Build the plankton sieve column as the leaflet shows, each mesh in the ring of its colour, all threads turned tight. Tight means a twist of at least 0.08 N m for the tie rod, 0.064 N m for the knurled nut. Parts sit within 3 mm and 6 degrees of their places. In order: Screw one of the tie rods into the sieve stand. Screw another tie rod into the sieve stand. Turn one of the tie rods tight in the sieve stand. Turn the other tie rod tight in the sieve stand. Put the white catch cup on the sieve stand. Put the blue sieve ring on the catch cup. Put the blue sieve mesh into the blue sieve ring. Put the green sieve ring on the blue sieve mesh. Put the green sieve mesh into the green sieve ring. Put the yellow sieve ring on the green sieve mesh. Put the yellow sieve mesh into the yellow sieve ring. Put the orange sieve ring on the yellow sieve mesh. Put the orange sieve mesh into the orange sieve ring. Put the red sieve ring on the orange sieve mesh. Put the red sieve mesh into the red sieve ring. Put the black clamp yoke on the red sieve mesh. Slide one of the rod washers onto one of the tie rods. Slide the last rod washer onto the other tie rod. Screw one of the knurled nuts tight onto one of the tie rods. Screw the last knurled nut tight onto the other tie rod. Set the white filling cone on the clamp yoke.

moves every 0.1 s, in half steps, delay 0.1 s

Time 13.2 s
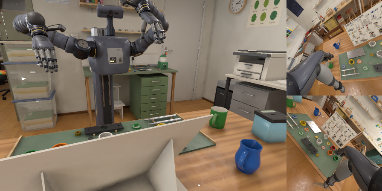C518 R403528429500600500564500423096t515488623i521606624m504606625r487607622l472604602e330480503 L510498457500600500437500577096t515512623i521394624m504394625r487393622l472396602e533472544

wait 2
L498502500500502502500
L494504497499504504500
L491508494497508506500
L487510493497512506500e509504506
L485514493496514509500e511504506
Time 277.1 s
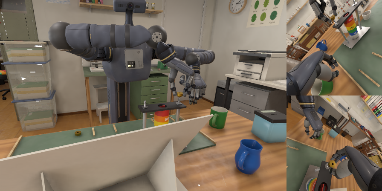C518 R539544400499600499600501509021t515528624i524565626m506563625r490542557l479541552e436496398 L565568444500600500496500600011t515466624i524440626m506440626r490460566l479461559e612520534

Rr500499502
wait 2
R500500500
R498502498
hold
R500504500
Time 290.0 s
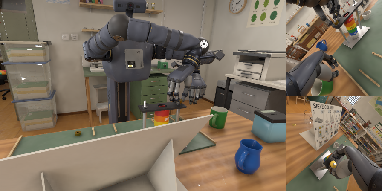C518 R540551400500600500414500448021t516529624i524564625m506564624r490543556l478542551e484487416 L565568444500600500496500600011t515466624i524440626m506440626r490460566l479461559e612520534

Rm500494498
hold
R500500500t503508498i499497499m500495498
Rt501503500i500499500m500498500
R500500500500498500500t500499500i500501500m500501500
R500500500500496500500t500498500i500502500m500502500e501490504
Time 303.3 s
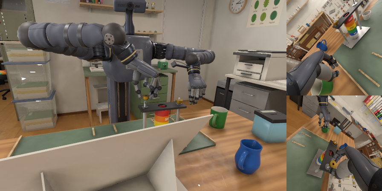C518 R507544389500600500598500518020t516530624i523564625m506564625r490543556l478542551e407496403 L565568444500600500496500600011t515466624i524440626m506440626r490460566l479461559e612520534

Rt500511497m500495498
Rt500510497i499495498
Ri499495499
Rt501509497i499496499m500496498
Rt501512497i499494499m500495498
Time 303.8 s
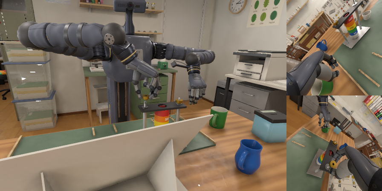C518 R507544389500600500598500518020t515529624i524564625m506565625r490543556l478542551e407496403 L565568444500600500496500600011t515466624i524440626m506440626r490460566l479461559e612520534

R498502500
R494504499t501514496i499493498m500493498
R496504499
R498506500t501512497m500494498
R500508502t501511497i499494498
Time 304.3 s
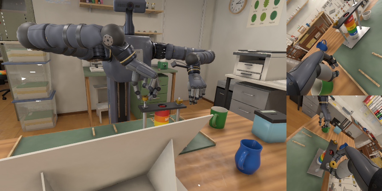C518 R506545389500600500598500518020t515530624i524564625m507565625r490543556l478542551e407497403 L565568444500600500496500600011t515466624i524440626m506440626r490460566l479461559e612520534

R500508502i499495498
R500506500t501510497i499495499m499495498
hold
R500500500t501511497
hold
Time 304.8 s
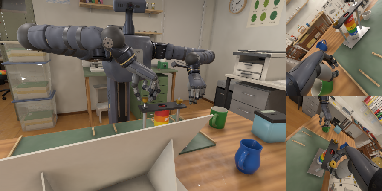C518 R506547389500600500598500518020t516530624i524564625m506565625r490543556l478542551e407498403 L565568444500600500496500600011t515466624i524440626m506440626r490460566l479461559e612520534

hold
R500506500
R500514500
R500518500
R500516500
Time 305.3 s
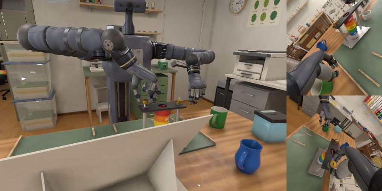C518 R506549389500600501598500518020t516530624i524564625m506565625r490543556l478542551e407499403 L565568444500600500496500600011t515466624i524440626m506440626r490460566l479461559e612520534

R500508500
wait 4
Rt500505499i500497499m500497499
R500500500t500499500i500499500m500499500
Rt500499500i500502500m500502500
R502500502500498500500t500498500i500503500m500503500
R513498519500492500500t500497500i500504500m500504500
R526496535498484500500t500494500i500506500m500505500r500499502l500499501
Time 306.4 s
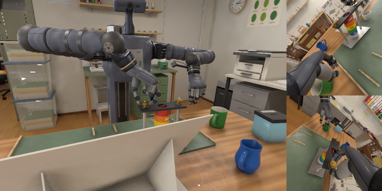C518 R506550389500600500598500519024t516527624i524566625m506567625r490543556l478542551e407499403 L565568444500600500496500600011t515466624i524440626m506440626r490460566l479461559e612520534

R534498533498480500500t500495500m500504500r500499504l501497503e532492490
R539498522500480500500l500499504e539490489
R535498500500482500500r500499506l500499503e541500487
R528500483500482500500l500501504e541508487
R514502470500480498500t494503499m501501500r500499505l501499504e532510490
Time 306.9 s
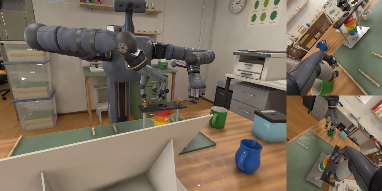C518 R514550396500600500594500535039t520518625i524572625m506572625r490541561l478540555e415498400 L565567444500600500496500600011t515466624i524440626m506440626r490460566l479461559e612520534

R499502463500480500500t492500500r500500502
R480502468500480500500t492496500r500500502l501499502
R465502481500480500500t495494501l500500501
R459502500500480500500t498493501
R464500516500482500500t501494501
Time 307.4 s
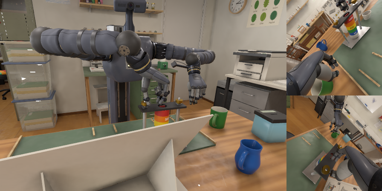C518 R512550388500600500585500553035t510522624i524572625m507573625r490540566l479539559e418501399 L565568444500600500496500600011t515466624i524440626m506440626r490460566l479461559e612520534

R476500530500482500500t503497501
R491500539500480500500t504500500
R509500536500480500500t504503500
R523500529500482500500t503505500
R532500514500482500500t501507499e542492492
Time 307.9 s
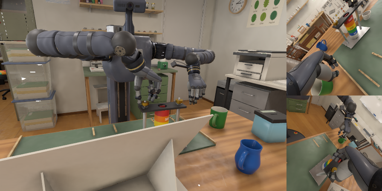C518 R508550397500600500573500568042t516515625i524572625m507573625r490540566l479539559e418502399 L565568444500600500496500600011t515466624i524440626m506440626r490460566l479461559e612520534

R535500498500480500500t498507499
R528500481500480500500
R515500466500482500500t493501500
R493502464500482500500t494497500
R475502469500480500500t496495501
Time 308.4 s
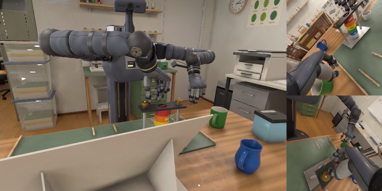C518 R514550394500600500560500580030t515527623i524572625m507573625r490540566l479539559e429502397 L566568444500600500496500600011t515466624i524440626m506440626r490460566l479461559e612520534

R465502483500480500500t499494501
R461500501500482500500t502494501
R466500518500482500500t504496501
R476500532500480500500t505498501e487494502
R491500537500480502500t505501500
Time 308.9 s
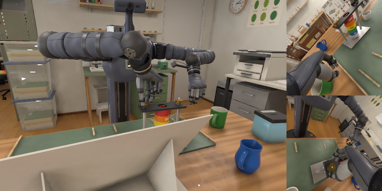C518 R506550392501600500546500589040t511518624i524572625m507573625r490540566l479539559e426504397 L565568444500600500496500600011t515466624i524440626m506440626r490460566l479461559e612520534

R507500536500482502500t503504500
R524500525500482500500t502506499
R533500510500482500500t499506499
R534500494500480500500t494506499
R529500477500480498500
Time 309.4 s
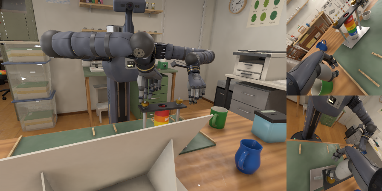C518 R508550400500600500529500596035t523522624i524572625m507573625r490540566l479539559e430503397 L565567444500600500496500600011t515466624i524440626m506440626r490460566l479461559e612520534

R511502465500482500500t492496500
R491502462500482500500t495494501
R473502469500480500500t497492501
R463502483500480500500t500493501e492494500
R461500503500482500500t503495501
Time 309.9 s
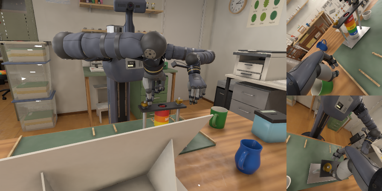C518 R508551392500600500508500600036t510521624i524572625m507573625r490540566l479539559e438503397 L565568444500600500496500600011t515466624i524440626m506440626r490460566l479461559e612520534

R464498518500482500500t505499501
R476500528500480500500t505502500
R493500535500480502500t504505500
R512500533500482502500t502506500
R526500523500482500500t500506499
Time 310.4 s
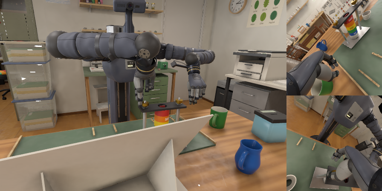C518 R501551397500600500492500600042t517516625i524572625m507573625r490540566l479539559e434503397 L565568444500600500496500600011t515466624i524440626m506440626r490460566l479461559e612520534

R535500509500480498500t495506499
R536500491500480500500t492501500
R525502474500480500500t492496501
R509504461500482500500t494493501
R492504454500490500500t497492501e520498502
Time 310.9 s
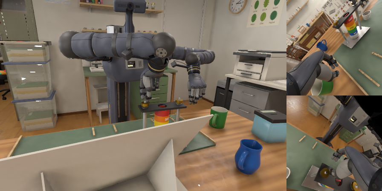C518 R508550397500600500472500596030t513527624i524572625m507573625r490540566l479539559e446504397 L566568444500600500495500600011t515466624i524440626m506440626r490460566l479461559e612520534

R482504456t500493501e504494501
R486500475t503495500
R495500493t503499500
Rt503502500
hold
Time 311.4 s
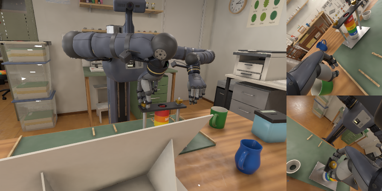C518 R506551389500600500469500595039t513519624i524572625m507573625r490540566l479539559e447503397 L565568444500600500496500600011t515466624i524440626m506440626r490460566l479461559e612520534

R498500502
R481498513
R469496525
R471496533
R485498538
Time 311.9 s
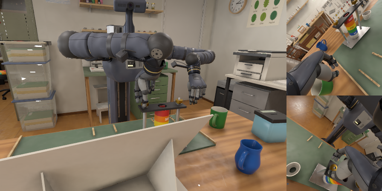C518 R502551392500600500469500595040t515517625i524572625m507573625r490540566l479539559e440503397 L565568444500600500496500600011t515466624i524440626m506440626r490460566l479461559e612520534

R505500538t499505499
R524500533t497505499
R539500518t493505499e532494502
R543500498t491501500
R533500478t494497500
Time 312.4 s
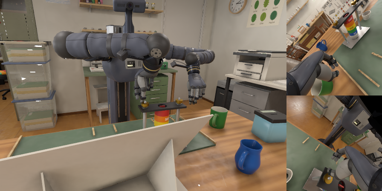C518 R505550400500600500470500595031t516527623i524572625m507573625r490540566l479539559e443503397 L565568444500600500496500600011t515466624i524440626m506440626r490460566l479461559e612520534

R515502464t496495501
R495502464t500496501
R477500471t502496501
R466500487t504498500
R460500505t506500500
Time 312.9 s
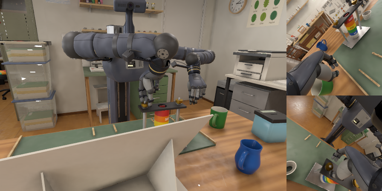C518 R507551392500600500469500595037t510521624i524572625m507573625r490540566l479539559e446503397 L565568444500600500496500600011t515466624i524440626m506440626r490460566l479461559e612520534

R461500523t506503500e453492499
R470498541t504506500
R499498551t501507499
R530498546t499503500
R552502524t498500500
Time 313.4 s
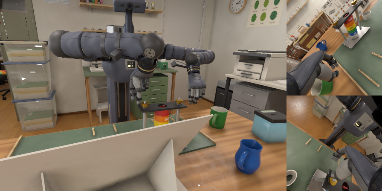C518 R500551400500600500469501595036t517522624i524572625m507573625r490540566l479539559e438503397 L565567444500600500496500600011t515466624i524440626m506440626r490460566l479461559e612520534

R560502493500500500500
R547500464e560494505
R525500446
R490500445
R463502456
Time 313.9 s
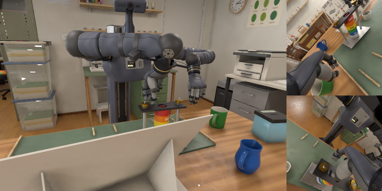C518 R511551394500600500469500595036t515521624i524572625m507573625r490540566l479539559e450503398 L565568444500600500496500600011t515466624i524440626m506440626r490460566l479461559e612520534

R470502476
hold
R500500500
hold
Rt500504500i500496500m500496500
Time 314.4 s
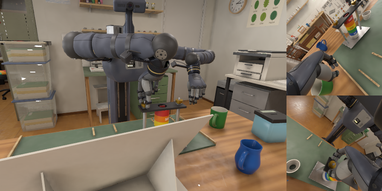C518 R507551389500600500469500595036t515521624i524572625m507573625r490540566l479539559e447503397 L565568444500600500496500600011t515466624i524440626m506440626r490460566l479461559e612520534

R498500500500502500500t500505500i500495500m500490500
R498498500t500505500i500495500m500495500
R500498500500504500500t500505500i500495500m500495500
R500500500500506500500t500504500i500495500
R500500500500512500500t500501500i500499500m500499500
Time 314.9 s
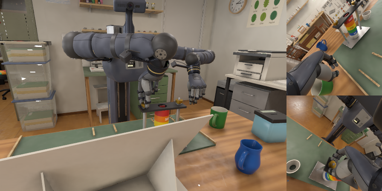C518 R506551389500600500472500596023t515527625i524566626m507565626r490540566l479539559e446503397 L565568444500600500496500600011t515466624i524440626m506440626r490460566l479461559e612520534

R500500500500526500500t500505498i499498499m499497498r500500499
R500500500500558500500t501510497i499496499m499495498r500500497l501500497e454498497
R500500500500588500500t502512496i499495498m499494497
R498500500500602498500t502511497i499494498m500495498r500500497e404500502
R498498500500604498500t502511497i499493498r500500497l501500498
